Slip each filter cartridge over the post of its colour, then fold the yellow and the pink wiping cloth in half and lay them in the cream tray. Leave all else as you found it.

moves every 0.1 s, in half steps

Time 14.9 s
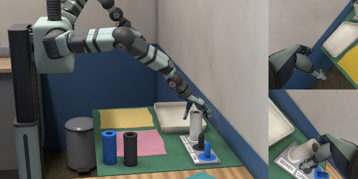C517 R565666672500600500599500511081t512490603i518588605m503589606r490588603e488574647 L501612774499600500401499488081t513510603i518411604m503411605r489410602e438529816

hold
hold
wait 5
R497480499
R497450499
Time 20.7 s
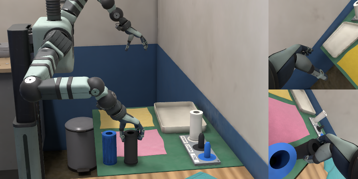C517 R495664621500600500589500545051t513512605i518577607m503572606r490572603e409610603 L501612774499600500401499488081t513510603i518411604m503411605r489410602e438529816

R500420504
R505406504
R526412513500502500500e534454483
R552428523500504500500
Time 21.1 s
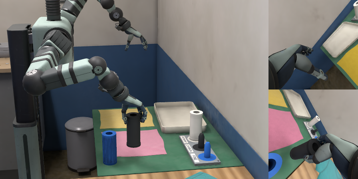C517 R499646623500600500590500544050t514512604i518577607m503572605r490572603e413604601 L501612774499600500401499488081t513510603i518411604m503411605r489410602e438529816

R573452532500506500500
R586474534500508500500t499515498
R590488537500508500500
R588494538499508498500
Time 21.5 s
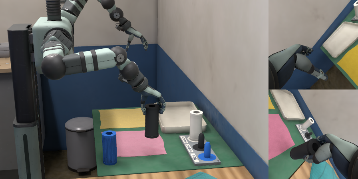C517 R518642630499600500592501540050t513512605i518577607m503572605r490572603e431589599 L501612774499600500401499488081t513510603i518411604m503411605r489410602e438529816

R589496539501508497500
R590496537501508497500
R590496537499506498500
R590498537499506498500
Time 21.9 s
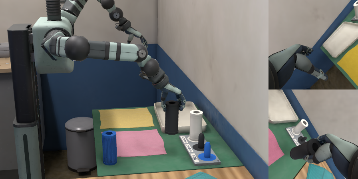C517 R538642638500600500594501535050t513512605i518577607m503572605r490572603e450574606 L501612774499600500401499488081t513510603i518411604m503411605r489410602e438529816

R591496538501506497500
R589496539501506497500
R589496539499506498500
R585496537499506498500
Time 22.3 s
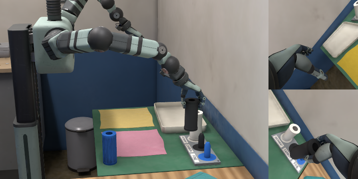C517 R558642646500600500595500531050t513512605i518577607m503572605r490572603e469569620 L501612774499600500401499488081t513510603i518411604m503411605r489410602e438529816

R571504531
R549516523500502500500
R525512511
R506502503501502497500
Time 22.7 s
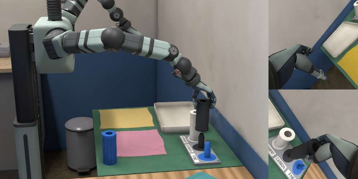C517 R568645650499600500596501529050t513512605i518577607m503572605r490572603e480572631 L501612774499600500401499488081t513510603i518411604m503411605r489410602e438529816

hold
hold
hold
hold
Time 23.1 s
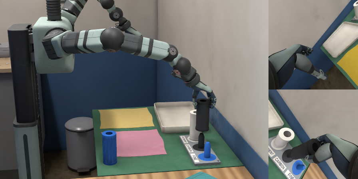C517 R568644650500600500596500529050t513512605i518577607m503572605r490572603e479572631 L501612774499600500401499488081t513510603i518411604m503411605r489410602e438529816

R497508502t498515497m501489498
R494520501
R495530498
R497534499
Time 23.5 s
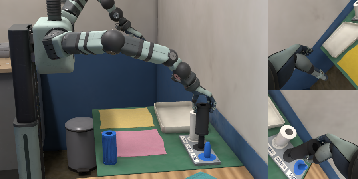C517 R568650649500600500596500529050t512512604i518577607m503573605r490572603e480574631 L501612774499600500401499488081t513510603i518411604m503411605r489410602e438529816

R497538502
R497542504
R497544502t501514498
R497540502
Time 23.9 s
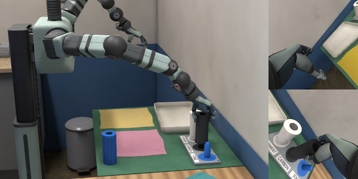C517 R568660649500600500596500529050t512512604i518577607m503573605r490572603e481579632 L501612774499600500401499488081t513510603i518411604m503411605r489410602e438529816

R497536502
R498528501
R497514502
R497502502
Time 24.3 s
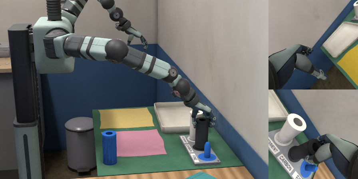C517 R568665650500600500596500529050t512512604i518577607m503572605r490572603e482583633 L501612774499600500401499488081t513510603i518411604m503411605r489410602e438529816

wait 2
R497498502t500511499i499499500m501492499
Rt500504500i500499500m500497500
Rt500499500i500501500m500501500
Rr500501500
Ri500502500m500501500r500502500
Rt500499500m500501500
Rt500497500i500503500m500503500r500504500
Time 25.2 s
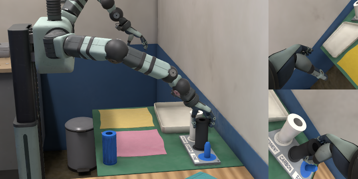C517 R568665650500600500596500529055t512510605i518580607m503575606r490573603e482583633 L501612774499600500401499488081t513510603i518411604m503411605r489410602e438529816

Rt500491500i500506499m500506500r500507500
Rt500485500i500508498m500509500r500510500
Rt500484499i500508497m500510500r500511500
Rt500487499m500510500r500510499
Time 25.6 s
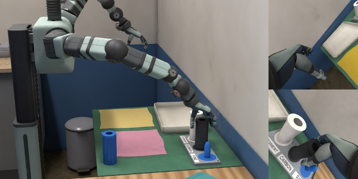C517 R568665650500600500596500529077t512496605i518587605m503583606r490584603e482583633 L501612774499600500401499488081t513510603i518411604m503411605r489410602e438529816

Ri500502499
hold
hold
Ri500503499
Ri500504499
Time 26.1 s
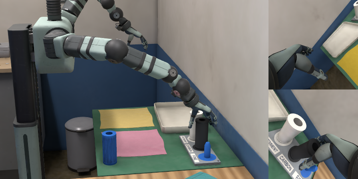C517 R568665650500600500596500529081t512489603i518586605m503590606r490590602e482583633 L501612774499600500401499488081t513510603i518411604m503411605r489410602e438529816

Ri500504498
Ri500502499
hold
R498496501
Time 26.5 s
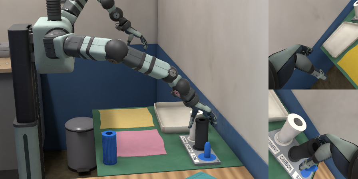C517 R568665650500600500596500529081t512489603i518590604m503590606r490590602e482583633 L501612774499600500401499488081t513510603i518411604m503411605r489410602e438529816

R498490501
R498466501i500499501
R493438499e491470489
R480418497e483458478
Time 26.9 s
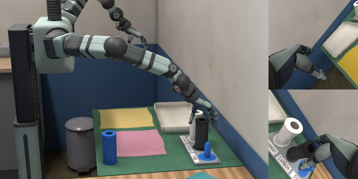C517 R568659650500600500596499529081t512489603i518590604m503590606r490590602e481579632 L501612774499600500401499488081t513510603i518411604m503411605r489410602e438529816

R466416492500498500500e469454465
R437444483500496500500
R410476475498494501500
R396494471499494503500
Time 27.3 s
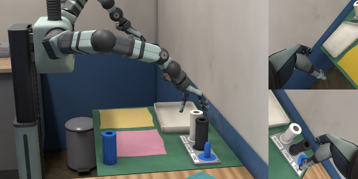C517 R555647646501600500595499531081t512489603i518589604m503590606r490590602e470571619 L501612774499600500401499488081t513510603i518411604m503411605r489410602e438529816

R396498474501494502500
R398498475
R398498475500496500500
R396498474500494500500
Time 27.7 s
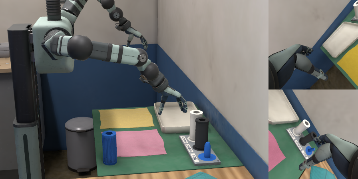C517 R534646640501600500594499534081t512489603i518589604m503590606r490590602e450575605 L501612774499600500401499488081t513510603i518411604m503411605r489410602e438529816

R396500474499494503500
R397498476499494503500
R398498475501494502500e405586487
R398498475501494502500
